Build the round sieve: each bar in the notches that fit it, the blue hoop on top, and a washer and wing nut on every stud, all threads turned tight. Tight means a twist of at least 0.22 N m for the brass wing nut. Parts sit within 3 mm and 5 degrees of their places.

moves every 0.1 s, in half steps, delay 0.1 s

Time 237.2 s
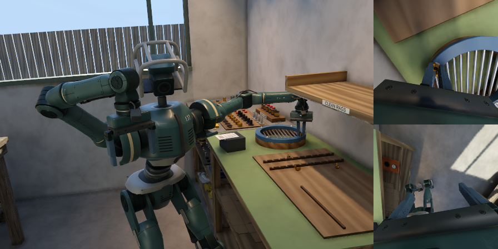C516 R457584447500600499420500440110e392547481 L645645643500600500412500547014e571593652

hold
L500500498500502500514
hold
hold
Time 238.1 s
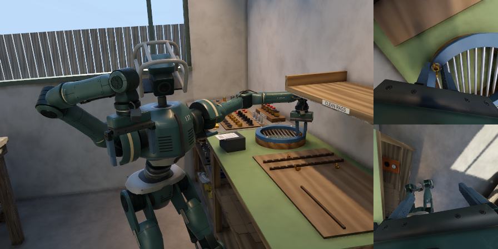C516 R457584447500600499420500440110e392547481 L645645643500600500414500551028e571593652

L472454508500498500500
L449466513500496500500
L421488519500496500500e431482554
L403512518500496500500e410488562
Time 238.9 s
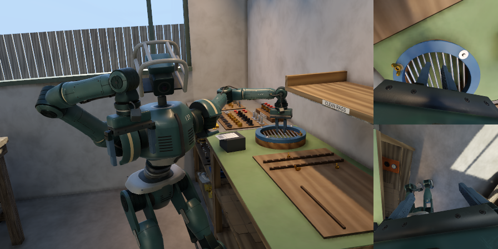C516 R457584447500600499420500440110e392547481 L616641646501600500411500546028e547588667

L416510441500494502500e451496515
L439522420498492502500e482498505
L472532404e526502492
L500538396500494502500e561508482
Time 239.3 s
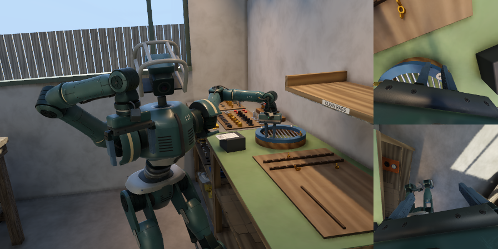C516 R457584447500600499420500440110e392547481 L601644633500600500409500541028e536587671

L525530394500494500500e584510471
L540522395498494500500e594514460
L550510399498494500500e597516450
L556504402498494500500e597524442
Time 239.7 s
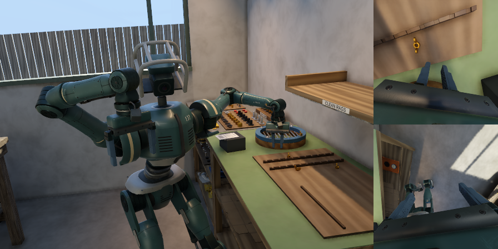C516 R457584447500600499420500440110e392547481 L607650611500600500407500538028e552589665

L562500406500494500500
L569500410500494500500
L573502411500494500500
L575500417498494498500
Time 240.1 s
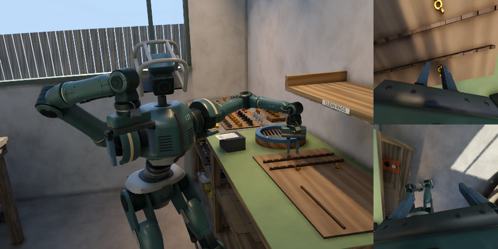C516 R457584447500600499420500440110e392547481 L621650592499600501406499533028e572594652

L577500421500494498500
L581500423500494498500
L588502426500494500500
L590500434500494498500
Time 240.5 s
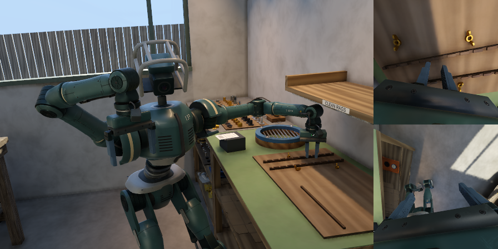C516 R457584447500600499420500440110e392547481 L637650576500600500404500529028e586600633

L587500443500496498500
L579498451500496498500
L560498464
L541498477500498498500
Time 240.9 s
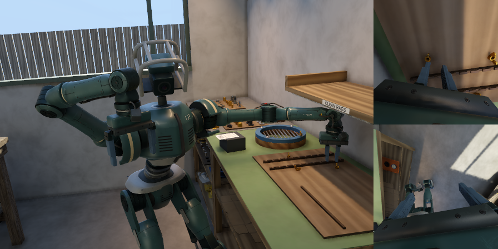C516 R457584447500600499420500440110e392547481 L654650564499600500403499526028e594604610

L522500493
L510500499
hold
hold
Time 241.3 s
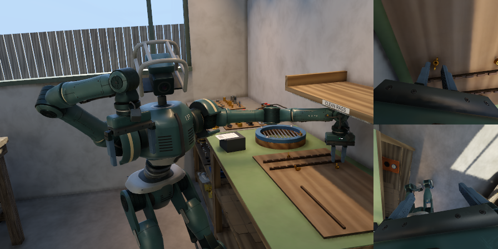C516 R457584447500600499420500440110e392547481 L658650562500600500403500525028e595603601

hold
L502510502500498498500
L502522502
L502528502
L502528500
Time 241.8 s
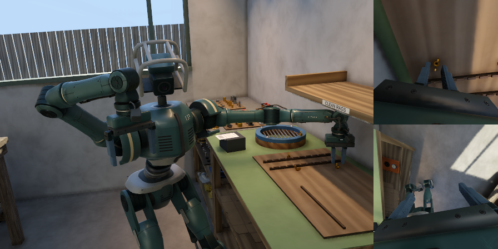C516 R457584447500600499420500440110e392547481 L658652563501600500403501524028e595604602

L502524500
L500520500
L500512500
L500504500
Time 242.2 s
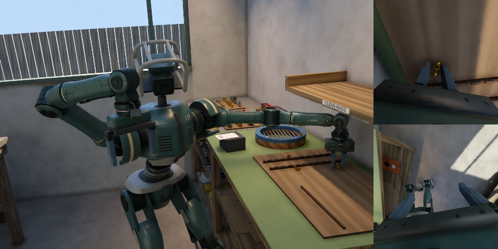C516 R457584447500600499420500440110e392547481 L659657563501600500403501524028e594606602

hold
L500500500500498500472
hold
hold
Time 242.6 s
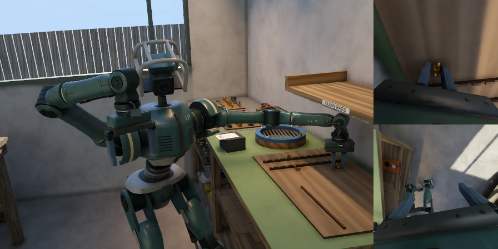C516 R457584447500600499420500440110e392547481 L659657563501600500403501523021e594606602

hold
hold
hold
L494480502
L484462505500494500500
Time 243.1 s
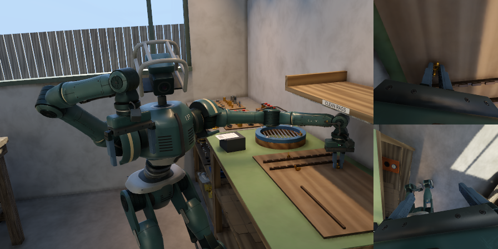C516 R457584447500600499420500440110e392547481 L659657563501600500403501523015e594606602

L459464511500482500500
L431480516500472500500
L409492524500464502500
L395494527498458502500
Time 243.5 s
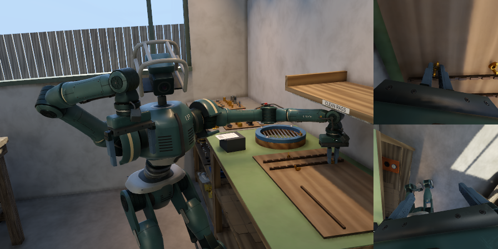C516 R457584447500600499420500440110e392547481 L651651565502600500401502513015e593604612

L387496527498454502500
L386496529498454502500
L388498529500454504500
L390500529500454504500
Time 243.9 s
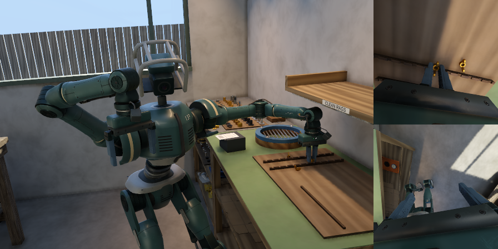C516 R457584447500600499420500440110e392547481 L629650570502600500402502482015e586601632

L389502527498454504500
L389504527498454502500e461482557
L399506524500458502500
L417506521500466502500
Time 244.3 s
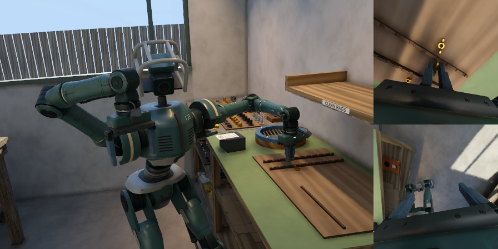C516 R457584447500600499420500440110e392547481 L606651575501600500413501451015e578596645

L441506516500476502500
L461504510500484502500
L480502503500492502500
hold
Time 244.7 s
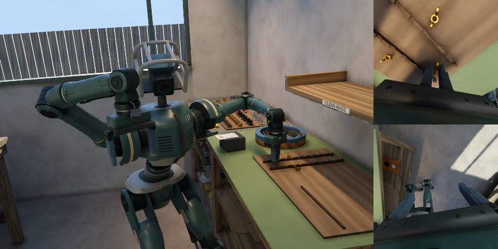C516 R457584447500600499420500440110e392547481 L593652579501600500423501436015e573594650

hold
hold
B497502500
B488507500
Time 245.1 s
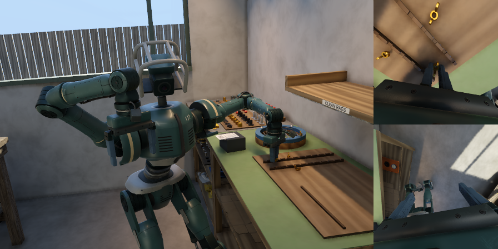C516 R457584447500600499420500440110e392547481 L592652579500600500424500435015e573594651

B476513500
B463520499
B454526499
B448530499
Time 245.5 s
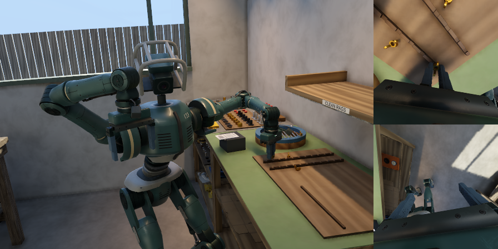C516 R455584459500600499420500440110e391547491 L590652591500600501424501435015e571594660

L500500502 B445531500
B446530500
B451527499
B460522499
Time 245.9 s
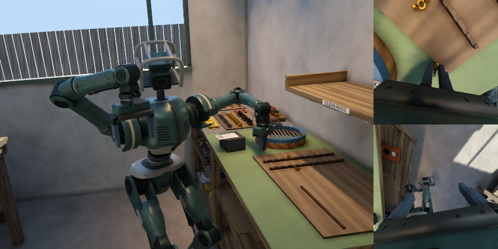C516 R452584485500600499420500440110e387547516 L587652617500600500424500435015e568594686

B470517499
B483510500
hold
hold
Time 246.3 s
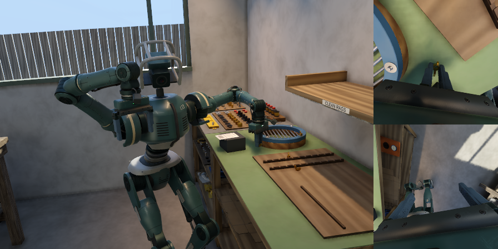C516 R450584498500600499420500441110e385547532 L585652629500600500424500435015e566594701

hold
hold
hold
hold
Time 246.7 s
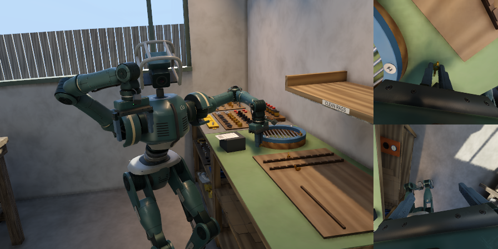C516 R450584497500600499420500441110e385547531 L585652628500600500424500435015e566594700

hold
L508490507500492500500
L519478517500482500500
L532464528500472500500
L540456538500464500500
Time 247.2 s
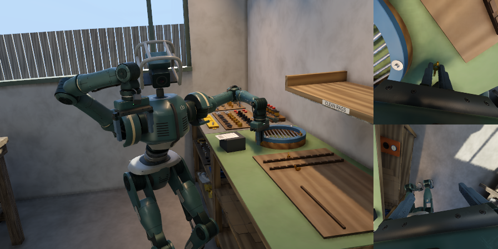C516 R450584497500600499420500441110e385547531 L588649631500600500429500429015e565594701

L553458547500454500500
L561468554500446500500
L568480560500440500500
L570492562500436500500
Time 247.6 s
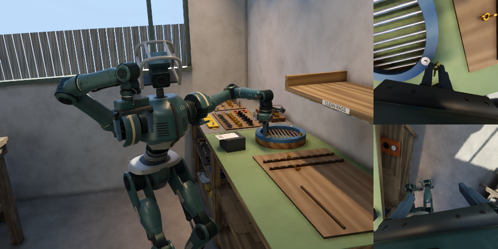C516 R450584497500600499420500441110e385547531 L599641641500600500458500409015e562592705

L570498564500436500500e492500506
L570500564502436500500e498504502
L570498564502436500500
L570498562502438498500
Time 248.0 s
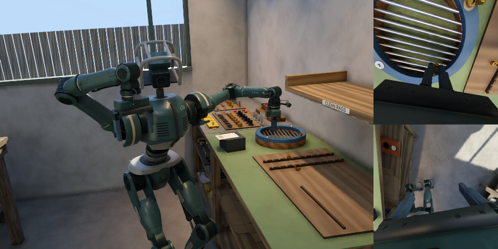C516 R450584497500600499419500441110e385547531 L613640654499600500503500400015e560591706

L572498562500436498500
L572500562500436498500
L570500564500438500500
L570498564500438500500
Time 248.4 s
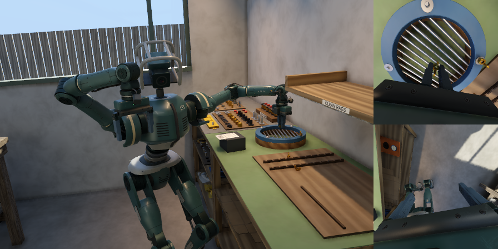C516 R450584497500600499420500441110e385547531 L628640667500600500547500412015e562591704

L566498558500442500500
L559498552502446498500
L551498543502454498500
L540500536502464500500
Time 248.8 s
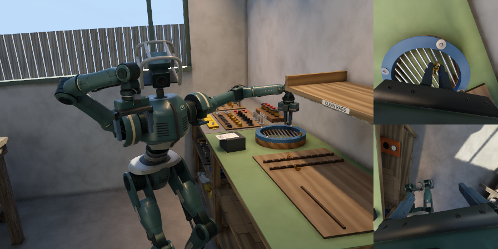C516 R450584497500600499420500441110e385547531 L640639679500600500578500438015e568594699

L528504524500476500500
L517506515500486500500
L508504507500492498500
hold
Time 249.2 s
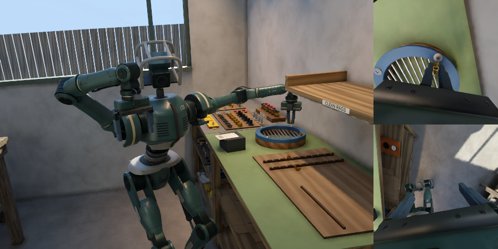C516 R450584497500600499420500441110e385547531 L645640684500600500587500451015e572596694

hold
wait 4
L500498498
hold
hold
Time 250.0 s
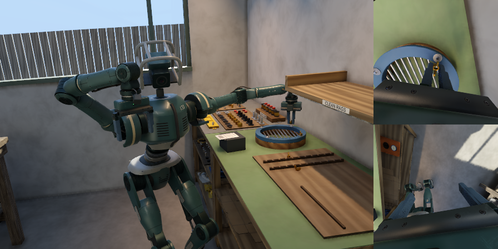C516 R450584497500600499420500441110e385547531 L646640684500600500588500452015e572596694

hold
L504504506
L509508513
L511510515
L509508513502500502500
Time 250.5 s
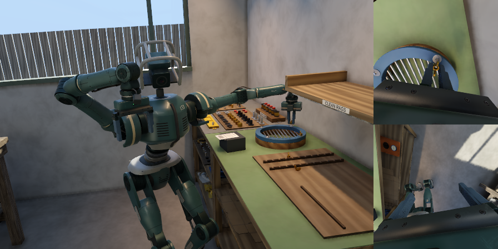C516 R450584497500600499420500441110e385547531 L646641685500600500587500452015e573596693

L505504510
L502502504
L500502502
L500506500
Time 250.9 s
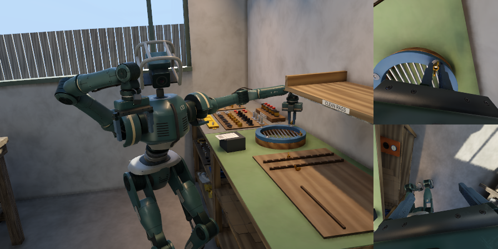C516 R450584497500600499420500441110e385547531 L648642687499600500587501451015e574597692

L500508500
L500506500
L500504500
hold
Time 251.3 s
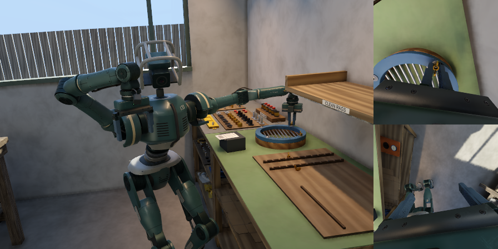C516 R450584497500600499420500441110e385547531 L648643687499600501587501451015e574597692

hold
hold
L500500500500516498500
L500500500500538500500
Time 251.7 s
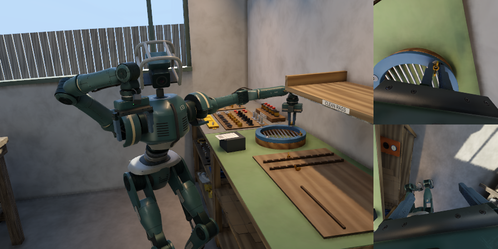C516 R450584497500600499420500441110e385547531 L648643687499600501587501451015e574597692

L500500500500572500500
L500500500500598500500
L500502500500614500500
L500502500500618500500
